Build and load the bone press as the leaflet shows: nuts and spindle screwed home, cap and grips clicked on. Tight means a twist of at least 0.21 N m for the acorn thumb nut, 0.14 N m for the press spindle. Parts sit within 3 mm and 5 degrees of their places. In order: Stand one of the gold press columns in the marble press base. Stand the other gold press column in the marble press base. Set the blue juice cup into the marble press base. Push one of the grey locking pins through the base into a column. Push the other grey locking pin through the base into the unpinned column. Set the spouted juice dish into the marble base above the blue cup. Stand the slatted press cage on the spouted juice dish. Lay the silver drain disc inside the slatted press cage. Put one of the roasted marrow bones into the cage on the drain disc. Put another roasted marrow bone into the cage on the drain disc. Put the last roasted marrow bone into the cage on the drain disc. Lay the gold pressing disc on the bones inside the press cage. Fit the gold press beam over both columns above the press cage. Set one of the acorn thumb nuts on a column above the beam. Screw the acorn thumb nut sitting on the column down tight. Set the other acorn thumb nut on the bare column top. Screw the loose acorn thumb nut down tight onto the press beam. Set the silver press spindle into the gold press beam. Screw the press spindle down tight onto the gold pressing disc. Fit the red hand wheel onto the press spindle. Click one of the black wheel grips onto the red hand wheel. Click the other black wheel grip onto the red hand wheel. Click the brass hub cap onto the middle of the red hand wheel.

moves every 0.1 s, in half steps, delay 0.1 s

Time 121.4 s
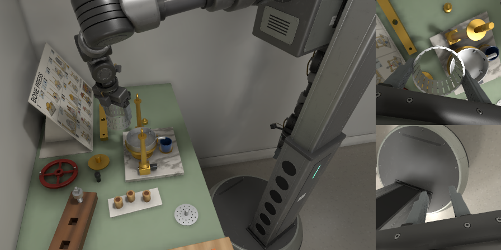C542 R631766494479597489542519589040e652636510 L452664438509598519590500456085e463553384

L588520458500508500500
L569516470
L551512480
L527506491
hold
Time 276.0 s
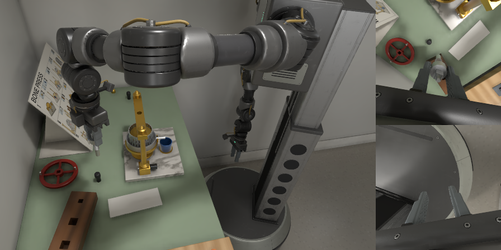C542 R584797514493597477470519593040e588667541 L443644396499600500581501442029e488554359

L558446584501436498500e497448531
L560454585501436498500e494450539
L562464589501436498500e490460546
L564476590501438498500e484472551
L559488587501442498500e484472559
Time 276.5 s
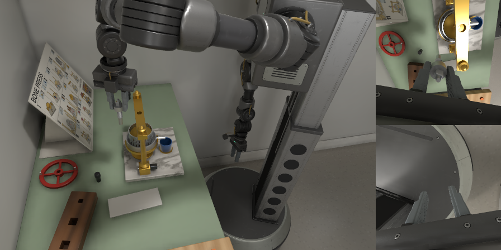C542 R584797514493597477470519593040e588667541 L459632418499600500600501497029e486542369

L546502569501458498500e486480553
L534512547501476498500e488496535
L518510528
L506504509500496500500
hold
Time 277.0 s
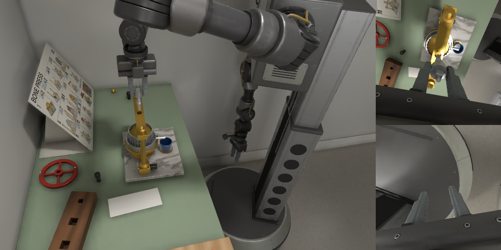C542 R584797514493597477469519593040e588667541 L468633432499600500597501523029e484540377

hold
hold
L500504500
L498508499501500498500
L497510498
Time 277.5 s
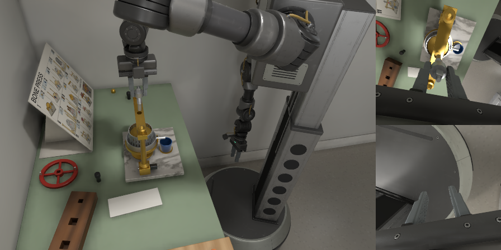C542 R584797514493597477470519593040e588667541 L468633432499600499597501524029e484540377

L497510498
L498510499
L500510500
L502510501
L502510501
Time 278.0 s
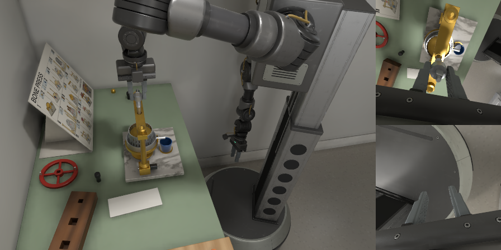C542 R584797514493597477470519593040e588667541 L468637431500600500597500524029e483543377

L500510500
L500510500
L500510500
L500510500
L500510500
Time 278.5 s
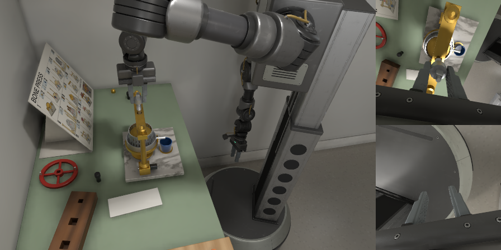C542 R584797514493597477470519593040e588667541 L468640431500600500597500524029e482545377

L502510501
L502510501
L501508498
L500504500
L500496500
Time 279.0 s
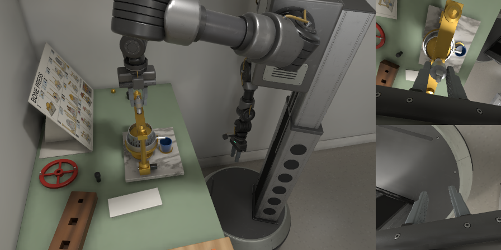C542 R584797514493597477470519593040e588667541 L468642431500600499597500524029e481547378

hold
hold
hold
hold
hold
L502496501500526500500
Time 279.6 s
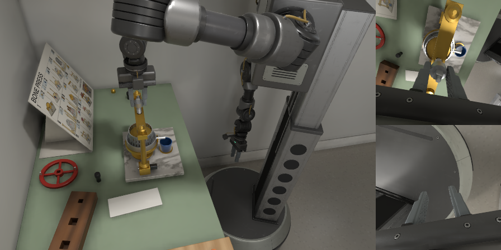C542 R584797514493597477470519593040e588667541 L468642431500600500597500524029e481547378

L502498501500554500500
L500500500500580500500
L500500500500596500500e501490506
L500500500500604500500
L499498502500608500500
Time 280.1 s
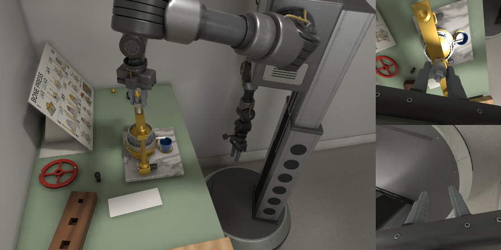C542 R584797514493597477469519593040e589667540 L468642431500600500588500452029e481545378

L500500500500608500500e503488507
L499500502500608500500
L499500502500608500500
L499500502500608500500e501488506
L499500502500608500500
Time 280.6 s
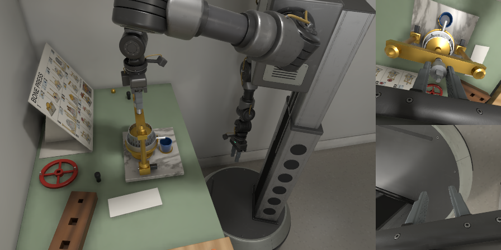C542 R584797514493597477469519593040e588667541 L468643431500600500506500400029e482543380

L499500502500608500500
L499500502500608500500
L501500503500608500500e498506499
L500500504500608500500
L500500504500608500500
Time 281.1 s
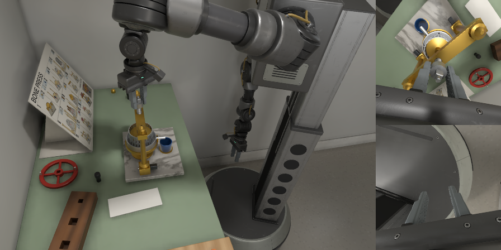C542 R584797514493597478469519593040e588667540 L468643431500600500419500441029e482542380

L500500504500610500500
L500500504500610500500e499504497
L500500504500608500500
L500500504500608500500
L500500504500608500500
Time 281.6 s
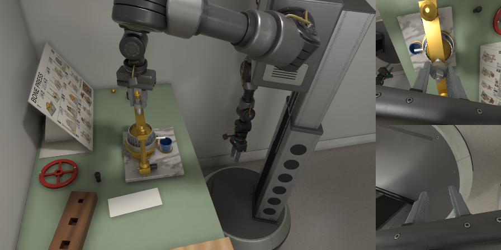C542 R584797514493597477470519593040e588667541 L468643431500600500407500537029e482542380

L500500504500606500500
L501498503500588500500
L501498503500568500500
L501498503500538500500
hold
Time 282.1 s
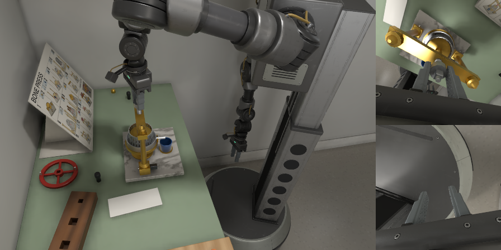C542 R584797514493597477470519593040e588667541 L467643431500600500453500588029e482541381

hold
L501498503500500500510
L501498503500500500509
hold
hold
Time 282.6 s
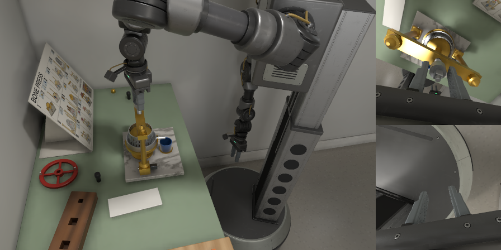C542 R584797514493597477470519593040e588667541 L468643431500600500454500589038e482541381

L500500500500496500500
L500502500500476500500
L500502500500450500500e500500500
L500500500500422500500
L502498501500402500500
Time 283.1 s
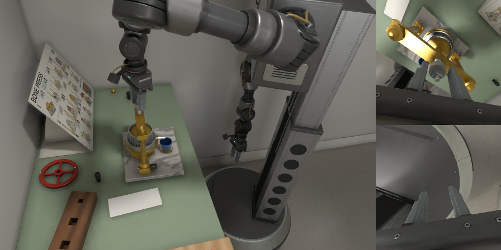C542 R584797514493597477470519593040e588668541 L467643431500600500426500568038e482542381

L501500498500394500500
L501500498500394500500
L500500500500392500500e498506496
Re500500496 L500500500500394500500
L500500500500392500500
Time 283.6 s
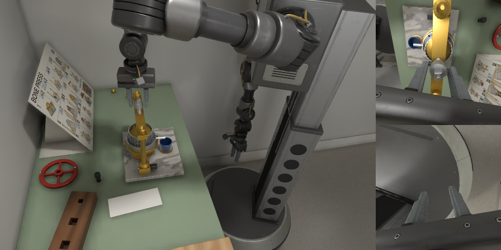C542 R584797514493597477470519593040e588667540 L468643431500600500401500486038e481544379

L500500500500392500500
L500500500500392500500
L500500500500392500500e498506499
L502500501500392500500
L502500501500394500500
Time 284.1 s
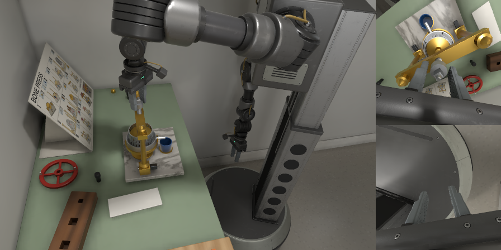C542 R584797514493597477469519593040e588667540 L468643431500600500468500405038e481548378

L500500500500394500500
L498500499500394500500e500504500
L500500500500392500500
L502500501500392500500
L500500500500392500500
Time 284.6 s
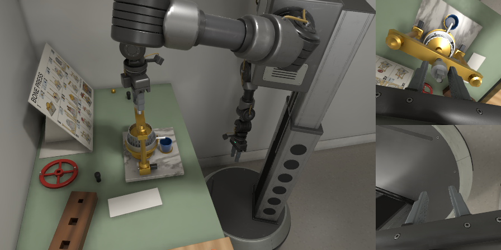C542 R584797514493597477470519593040e588667541 L468643431500600500554500416038e481549377

L500500500500392500500
L500500500500394500500e500498500
L500500500500392500500e502482508
L502498501500392500500
L502498501500392500500
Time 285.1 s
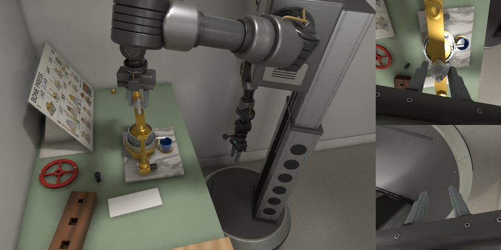C542 R584797514493597477469519593040e588667541 L468643431499600500599501510038e481550377

L501500498501392498500e499508497
L498500499500396500500
L500500500500414500500
L502500501500436500500
L500500500500464500500
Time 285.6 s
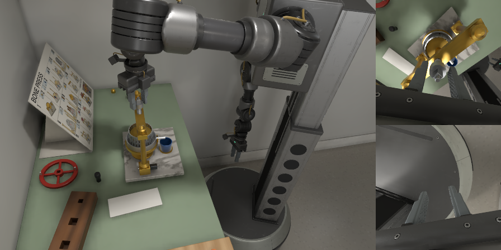C542 R584797514493597477470519593040e588667540 L468643431500600500562500578038e480552376

L500500500500488500500
hold
L500500500500500500462
hold
hold
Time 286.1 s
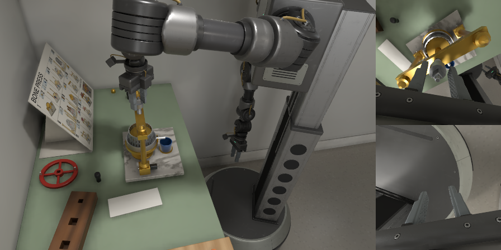C542 R584797514493597477470519593040e588667540 L468643431500600500553501585029e480553376

hold
L501500503500504500500
L501500503500526500500
L502500501500550500500e502490501
L502500501500578500500
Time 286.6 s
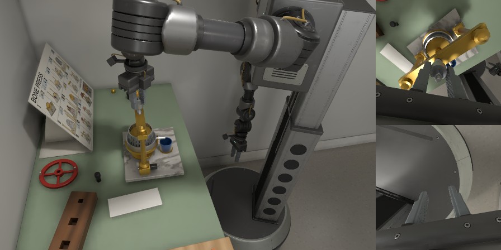C542 R584797514493597477470519593040e588667540 L468643431500600500568501573029e480552376

L502500501500598500500
L500500500500606500500e501490506
L500500500500608500500
L500500500500608500500
L499500502500608500500e501488506
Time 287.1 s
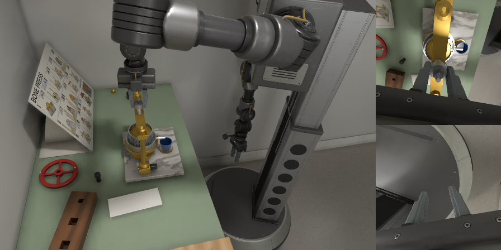C542 R584797514493597477470519593040e588667540 L468644431500600500599500487029e481550377

L499500502500608500500
L499500502500608500500
L499500502500608500500
L499500502500608500500e502486508
L499500502500608500500
